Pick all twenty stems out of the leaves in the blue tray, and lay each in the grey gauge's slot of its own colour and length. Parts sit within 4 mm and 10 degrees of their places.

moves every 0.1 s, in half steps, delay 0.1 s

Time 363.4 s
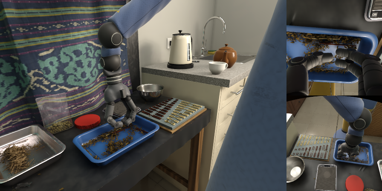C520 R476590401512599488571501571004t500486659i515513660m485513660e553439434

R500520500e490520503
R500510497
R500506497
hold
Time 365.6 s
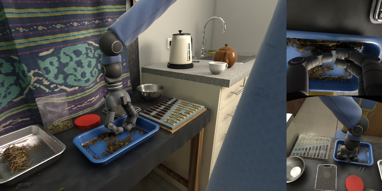C520 R476596402511599488571500571004t500486659i515512660m485513660e551443435

hold
hold
hold
hold
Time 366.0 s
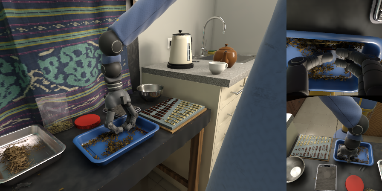C520 R476596402511599488571500571004t500486659i515513661m485513660e551443435

hold
Ri500503502
hold
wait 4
Ri500503501
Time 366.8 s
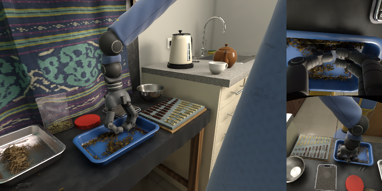C520 R476595402511599488571500571004t500486659i515513661m485513660e551443435

hold
R501500496
R500500490
R501500483
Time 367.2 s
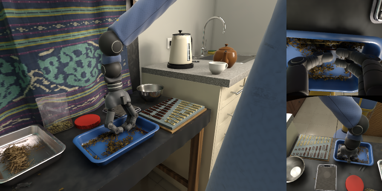C520 R476596402511599488571500571004t500486659i515513660m485513660e551443435

R501502473
R501504463
R501504460i500501502
R500500462i500499500
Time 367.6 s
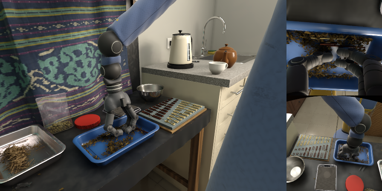C520 R476596397511599488571500571005t500486659i515515661m485513660e550443434

R502498461i500498500
R502498461i500498499
R501498470i500498499
R498498480
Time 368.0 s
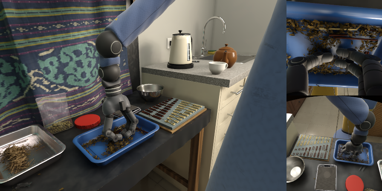C520 R477596388511599488571500571005t500486659i515513661m485513660e548444433

R494498495
R488498506
R488498509
R493496505
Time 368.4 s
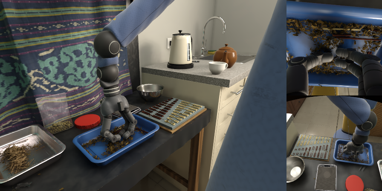C520 R475596388512599488571501571004t500486659i515512660m485513660e546444433

R497484500
R498472499500504500500
R498466496502526501500e521488509
R498470496505552504500
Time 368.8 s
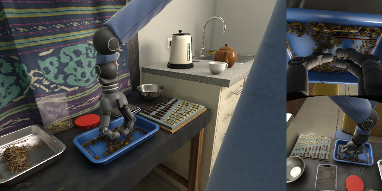C520 R475593389511599487573501568004t500486659i515512660m485513660e547443432

R495478496508572503500
R497488495509584502500
R493490492509588502500e524528524
R493490492512588501500e513524516
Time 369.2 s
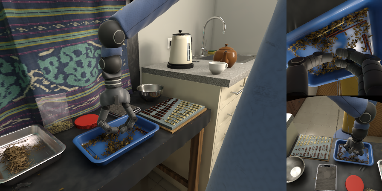C520 R474589388502599489598500521004t500486659i515512660m485513660e554445438

R493490492511590499500e504518508
R493492492510588497500e495518503
R495492493510582497500e488512499
R495492493508570496500
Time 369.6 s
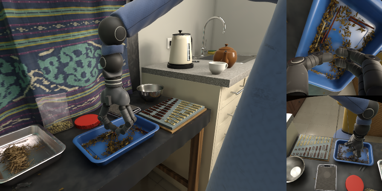C520 R472587387498600496591500458004t500486659i515512660m485513660e556448440

R494494495505552497500
R495496496502534497500
R500496497501518498500
hold
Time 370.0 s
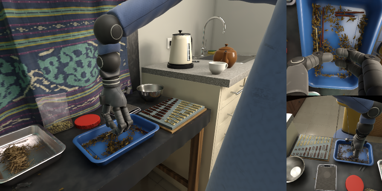C520 R471586387499600499571500430004t500486659i515512660m485513660e553450439

R500498497
hold
hold
hold
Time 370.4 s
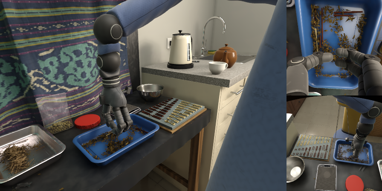C520 R472586387499600500571500429004t500486659i515512660m485513660e553450439

hold
hold
hold
hold
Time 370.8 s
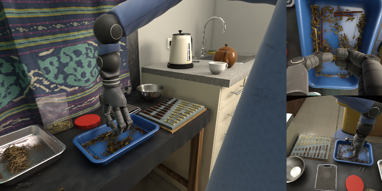C520 R472586387499600500571500429004t500486659i515512660m485513660e553450439

hold
hold
hold
hold
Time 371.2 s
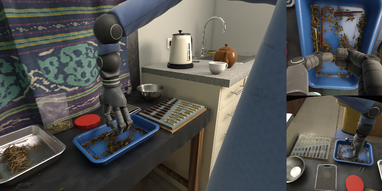C520 R472586387499600500571500429004t500486659i515512660m485513660e553450439

hold
hold
hold
hold
hold
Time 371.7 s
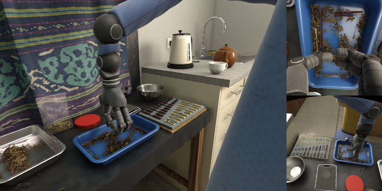C520 R472586387499600500571500429004t500486659i515512660m485513660e553450439

hold
hold
hold
hold
hold
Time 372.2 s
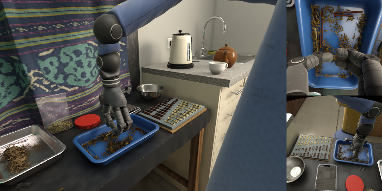C520 R472586387499600500571500429004t500486659i515512660m485513660e553450439

R509494502499500502500
R521490509498498503500
R541486519494498508500
R559488526490496510500
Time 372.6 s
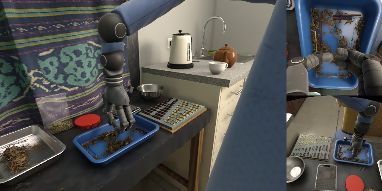C520 R474585388498600498571500430004t500486659i515512660m485513660e557450441

R568496530487496513500e617516551
R566504529489496511500e620518548
R550506521491498508500e592520534
R530504513493498505500
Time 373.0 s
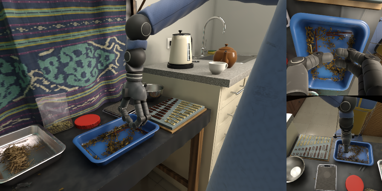C520 R488585395489599490573501432004t500486659i515512660m485513660e579452451

R512500504
hold
R500498497
hold
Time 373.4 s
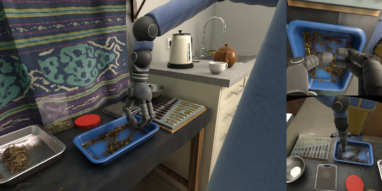C520 R491586396488599488573501432004t500486659i515512660m485513660e587454453

hold
hold
hold
hold
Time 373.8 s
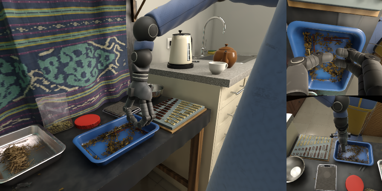C520 R491586396488599488573501432004t500486659i515512660m485513660e587454453

hold
hold
hold
hold
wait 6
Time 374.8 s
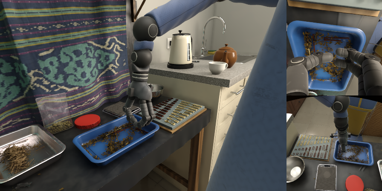C520 R491586396488599488573501432004t500486659i515512660m485513660e587454453

hold
hold
hold
hold
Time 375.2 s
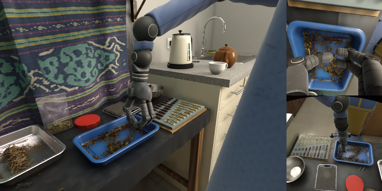C520 R491586396488599488573501432004t500486659i515512660m485513660e587454453

hold
hold
hold
hold
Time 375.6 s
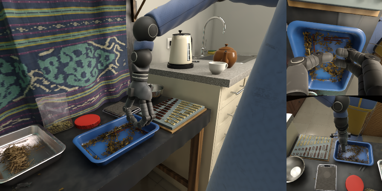C520 R491586396488599488573501432004t500486659i515512660m485513660e587454453

hold
hold
R500508503
R504520508
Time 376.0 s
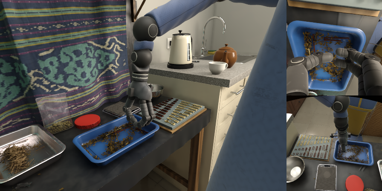C520 R491586396488599488573501432004t500486659i515512660m485513660e587454453

R504534511499500502500
R504540508
R502534504
R500520500
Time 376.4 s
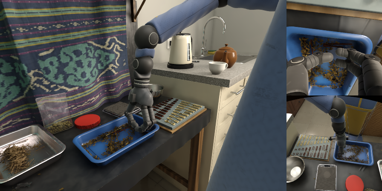C520 R492593398487598487573501432004t500486659i515512660m485513660e588460455

R500512497
R501508496
R500502497
R497500498i500501501
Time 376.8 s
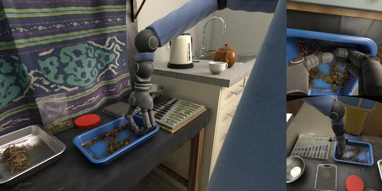C520 R492596398487598487573501432004t500486659i515511659m485513660e587462455

R492500494
R488500493e485502496
R480500490i500502502e481500495
R473500486e472504493
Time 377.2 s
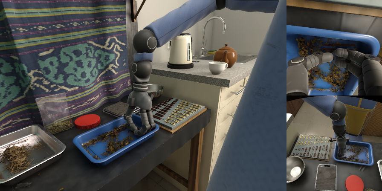C520 R490596398488598488573501432004t500486659i515511659m485513660e586462455

R470500484
R468500482i500503503
R468500482
R470500484
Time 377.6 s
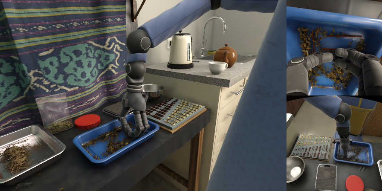C520 R484596395488598487573501432004t500486659i515512659m485513660e579462453

R476500486
R485500490i500503503
R497502500
R507502508
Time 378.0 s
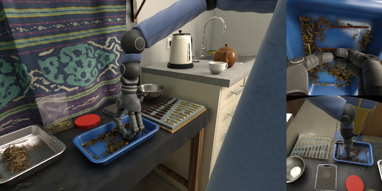C520 R480596393488598488573501432004t500486659i515512660m485513660e575463452

R511502509
R508500506
R503486502
R501472498500496500500e504480495
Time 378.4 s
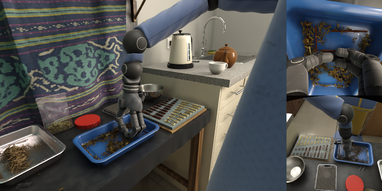C520 R481596395487598487574501432005t500486659i515513661m485513660e577463453

R502466497504474498500i500500499e493464489
R504470495505448497500i500498498e479456481
R504478495507428495500e466454476
R505486494509416495500e457454471
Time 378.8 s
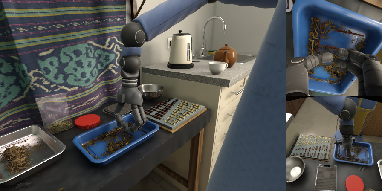C520 R482590395492599487588501453005t500486659i515513661m485513660e575456450

R507488495511412499500e456454468
R508492493511410499500e458452467
R507488495510412500500e465452467
R508490493510414500500e471456469
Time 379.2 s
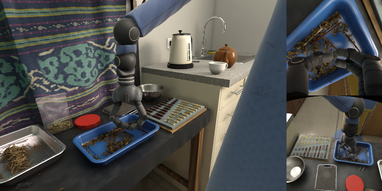C520 R484588394500600493599501516004t500486659i515513660m485513660e566445444

R508490493510420503500e480462474
R507492495508430503500e488470480
R504494495505448504500e494480488
R504496495503466502500
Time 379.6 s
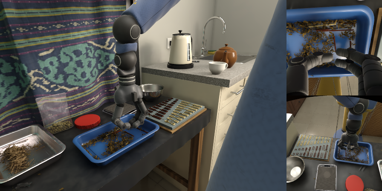C520 R485587393500600499579500561004t500486659i515513660m485513660e562436438

R502498497502484501500
R501498498500494500500
hold
hold
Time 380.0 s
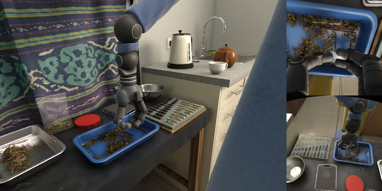C520 R486586393499600500568500573004t500486659i515513660m485513660e561434437

hold
hold
hold
hold
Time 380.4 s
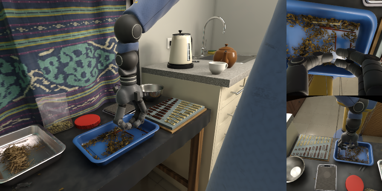C520 R486586393499600500568500573004t500486659i515513660m485513660e561434437

hold
hold
hold
hold
hold
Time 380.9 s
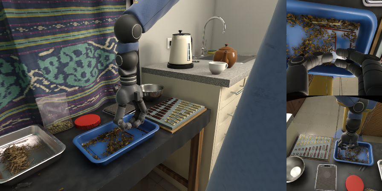C520 R486586393499600500568500573004t500486659i515513660m485513660e562434437

hold
hold
hold
hold
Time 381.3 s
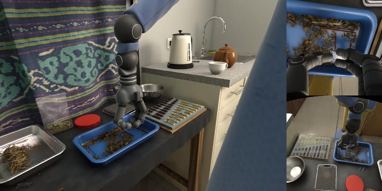C520 R486586393499600500568500573004t500486659i515513660m485513660e562434437

hold
hold
hold
hold
